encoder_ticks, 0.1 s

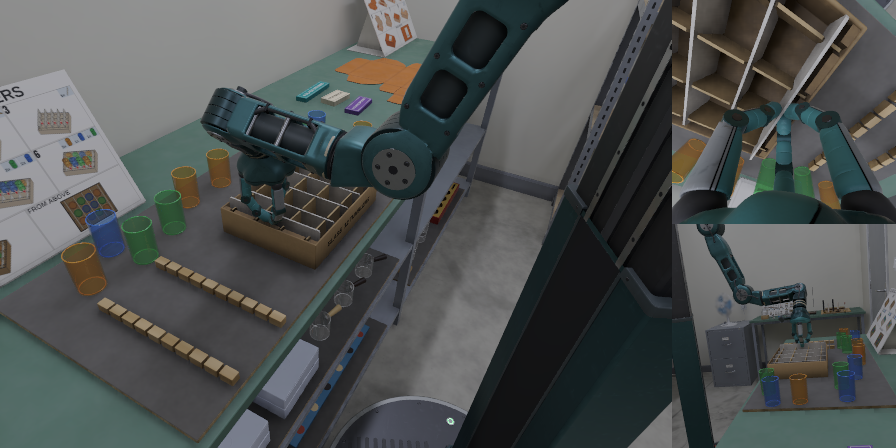R joints 23 13 81 -44 -95 -91, 388 -226 83, -3 -6 -100, 44 89 -6, 3, tips 0 -12 154, 7 4 152, -7 4 153. Torso joints 812. Base. Camera 259 427 569, 1 -79 -61, -100 -5 5
2314,2199,2973,1550,964,1012,3,0,-12,154,7,4,152,-7,4,153,812,0,0,2048

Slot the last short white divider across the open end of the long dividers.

2314,2200,2978,1550,960,1008,5,0,-13,153,9,5,151,-9,5,152,812,0,0,2048
